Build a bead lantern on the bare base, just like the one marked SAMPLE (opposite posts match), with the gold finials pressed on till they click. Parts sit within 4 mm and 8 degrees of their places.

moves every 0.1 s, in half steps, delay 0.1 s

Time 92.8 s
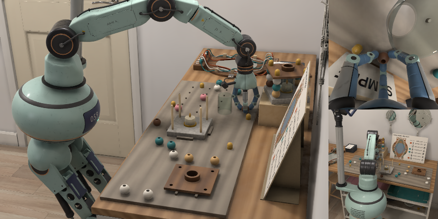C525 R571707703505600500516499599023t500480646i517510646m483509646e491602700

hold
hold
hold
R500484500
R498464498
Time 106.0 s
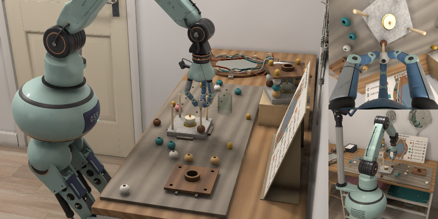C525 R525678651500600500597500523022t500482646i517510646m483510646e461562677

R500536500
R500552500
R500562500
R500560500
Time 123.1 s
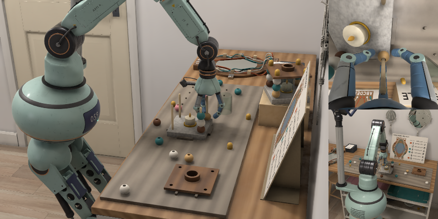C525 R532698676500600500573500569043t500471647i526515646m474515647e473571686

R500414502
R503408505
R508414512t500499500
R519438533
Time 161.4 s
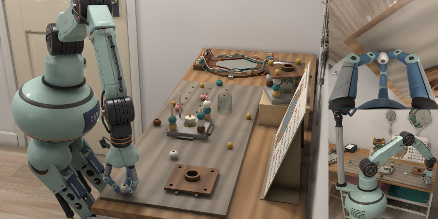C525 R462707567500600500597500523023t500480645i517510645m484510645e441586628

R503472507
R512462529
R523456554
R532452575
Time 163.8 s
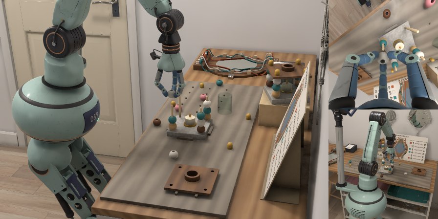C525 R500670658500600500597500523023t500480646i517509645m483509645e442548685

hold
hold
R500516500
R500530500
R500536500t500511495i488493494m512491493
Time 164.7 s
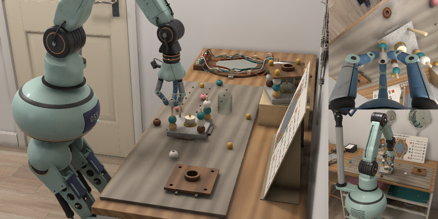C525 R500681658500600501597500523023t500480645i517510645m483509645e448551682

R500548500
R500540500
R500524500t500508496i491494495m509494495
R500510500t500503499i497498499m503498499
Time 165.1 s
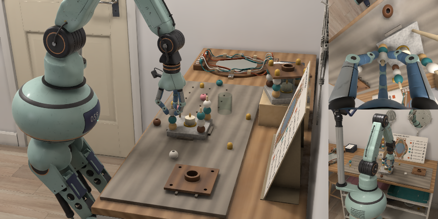C525 R500688658500600501597500523023t500480645i517509645m483509645e453555680

Rt500499500i501501500m499501500
R500502500t500497500i503502500m497502500
Rt500495500i504503500m496502500
Rt500492500i507504500m492505500
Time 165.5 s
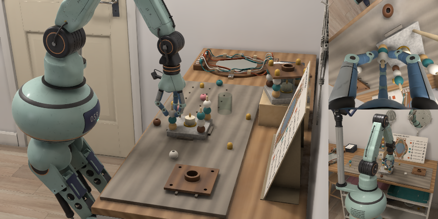C525 R500689658500600500597500523029t500477646i519511645m481510645e453555680

Rt500493501i506504501m494504501
hold
R500496500
R500482500
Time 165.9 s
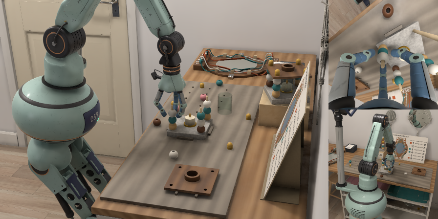C525 R500689658500600500597500523042t500470647i525515646m475514646e453555680

R500462502
R491440512500492500500m499501500
R483428523500484500500
R480446526500476502500i501500501
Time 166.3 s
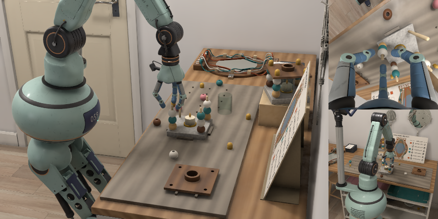C525 R498677661501600500596499529043t500470647i525515646m474515646e444549684

R480478526500470502500
R476518534500466500500
R467548544500466500500
R461568553500466500500
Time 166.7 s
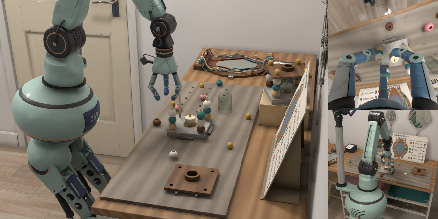C525 R492679668500600500586500552044t500470647i526515647m474515646e442547687

R461576555502468500500
R471568538502474500500
R483556521500482500500
R491538510500490500500
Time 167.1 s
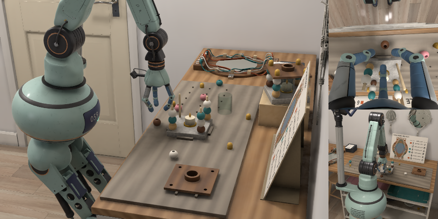C525 R486694677500600500574500568044t500470647i526515647m474515646e450552687

R497524503
hold
hold
R500500500
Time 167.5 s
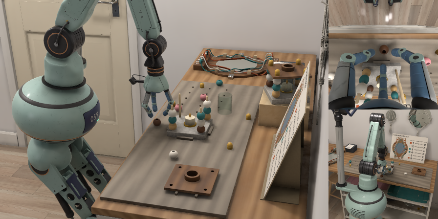C525 R485697677500600500573500569044t500470647i526515647m474515646e453553686

hold
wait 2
R500512502t500504500i496498500m504498500
R499528504
R499540504t500502500i499499499m501499500
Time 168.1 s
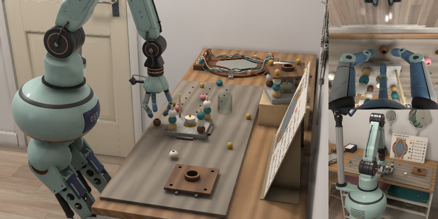C525 R485699678500600500573500569041t500472647i525514647m475514646e455555686

R502544502t500504499i494497498m504497499
R502532500t500505500i495497500m504498500
R500518500t500511500i491495500m510495500
R498508500t500503499i497498499m504498499
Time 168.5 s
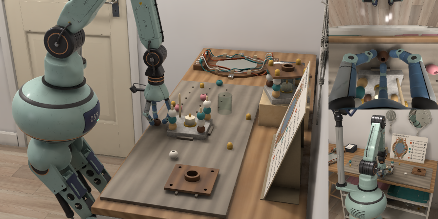C525 R486707678500600500573500569030t500477646i520511646m479512646e462560684

Rt500508496i490494495m511494495
Rt500511494i485491491m515491491
Rt500512495
Rm514492493
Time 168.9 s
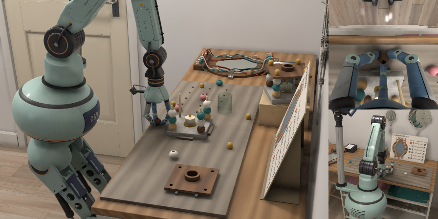C525 R485707678500600500573500569023t500481645i517509645m483510645e462561684

Ri486493493
hold
hold
R502486500
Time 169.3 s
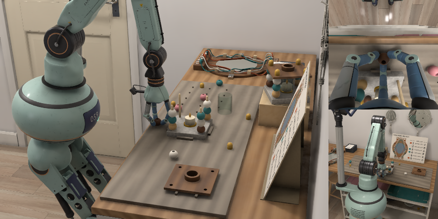C525 R485707678500600500573500569023t500481645i517510645m483510645e462561684

R504468501
R514446503
R525428506
R537416508
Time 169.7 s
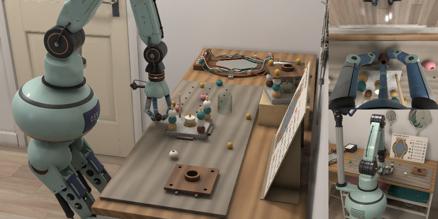C525 R488698679500600500573500569022t500481645i517510645m483510645e453554687

R543412510
R549410511
R551416512
R553436512
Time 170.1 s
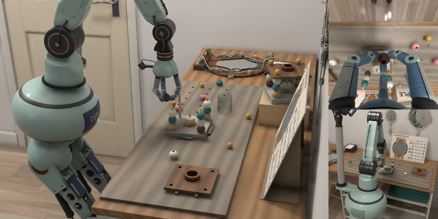C525 R499676681500600500573500569022t500481645i517510645m483510645e443547691

R551456512
R539478509
R522492503
R510500500
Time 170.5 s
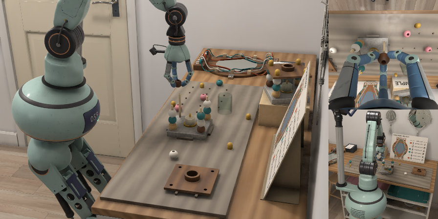C525 R506670683500600500573500569022t500481645i517510645m483510645e444548692

hold
hold
hold
hold
R498512502
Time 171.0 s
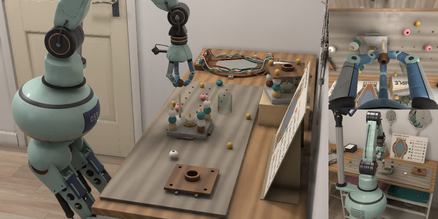C525 R507670683500600500573500569022t500481645i517510645m483510645e444548692

R496526501
R498532502
R498530500
R498526500
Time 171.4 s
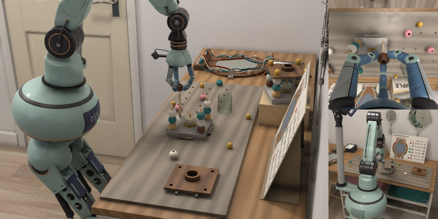C525 R507677683500600500573500569022t500481645i517510645m483510645e448550692

R500524500
R500532500
R500546500
R500562500
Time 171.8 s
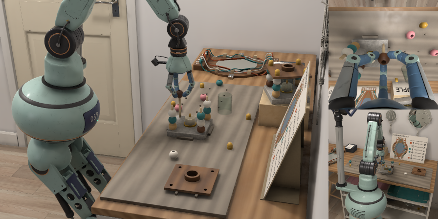C525 R506684683500600500573500569022t500481645i517510645m483510645e453553691

R500572500
R500568500
R500556500
R500538500
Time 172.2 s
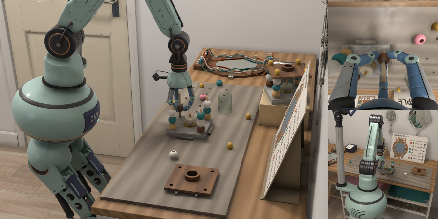C525 R507699683500600500573500569022t500481645i517510645m483510645e463561689

R500520500t500507497i489494495m511494495
R500510500t500503499i496498499m504498499
Rt500499500i501501500m499501500
Rt500497500i503502500m497502500
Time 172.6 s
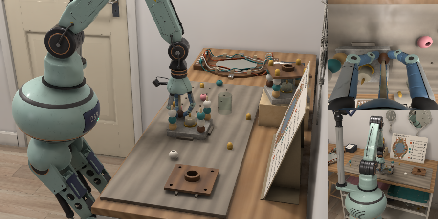C525 R507702683500600500573500569024t500480646i518510646m482511646e465562689

Rt500495500i504502500m496502500
Rt500491500i507504500m493504500
Rt500492501m494503501
Ri505503501
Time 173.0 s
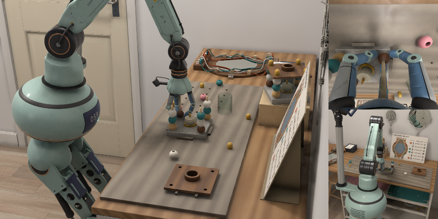C525 R507702683500600500573500569039t500472646i523513646m476514646e465562689

R500498500
R500484500
R498464500
R498434500
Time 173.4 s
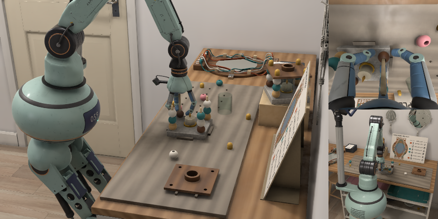C525 R507698683500600500573500569043t500470646i526515647m474515647e462560689

R500412500
R499406496
R497416485
R497442458
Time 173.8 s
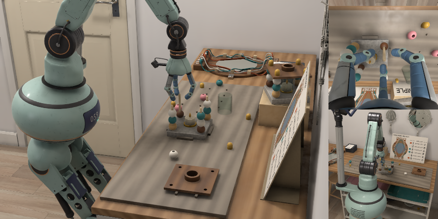C525 R506678682500600500573500569043t500470646i526515647m474515647e449550691

R495468431
R492488410
R490498399
R491502395
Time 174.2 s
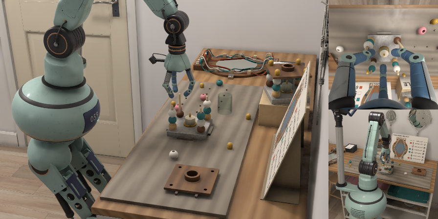C525 R505674664500600501573500569043t500470646i526515647m474515647e446550685

R489504393
R489516395
R490530399
R492542402
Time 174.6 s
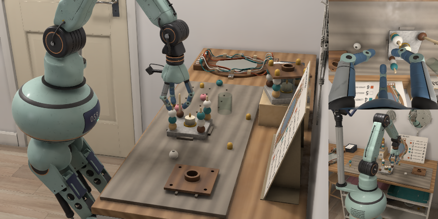C525 R502678640500600501573500569043t500470646i526515647m474515647e450554675

R493550406
R492552410
R490552416
R493550439
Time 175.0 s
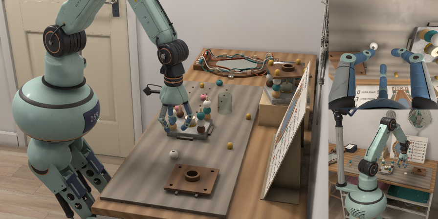C525 R500689620500600501573500569043t500470646i526515647m474515647e455564662

R497546469
R501534488
R500522498
hold
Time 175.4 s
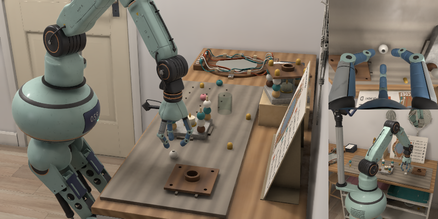C525 R500696616500600500573500569043t500470646i526515647m474515647e458569657

R500504502
hold
hold
hold
R500512500t500501499i498499499m502499499
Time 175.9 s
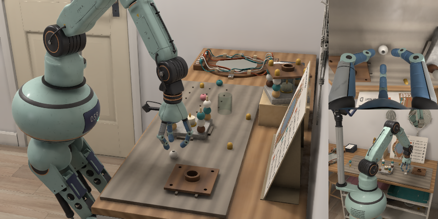C525 R500697616500600500573500569043t500470646i526515647m474515647e458569657

R500528500t500506498i492496497m508496497
R500540500t500502499i497499499m502499499
R500542500t500505499i494496498m506497498
R500532500t500507502i495497502m505497502
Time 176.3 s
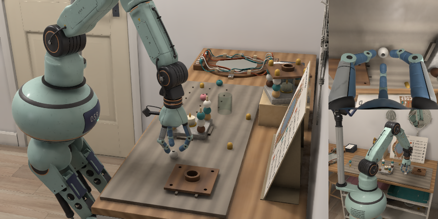C525 R500703616500600500573500569034t500474645i521513645m479512645e461574655

R500518500t500508502i493496502m507496502
R500508500t500508502i494496502m506496502
Rt500502498i496498498m504498498
Rt500506495i490494493m510494493
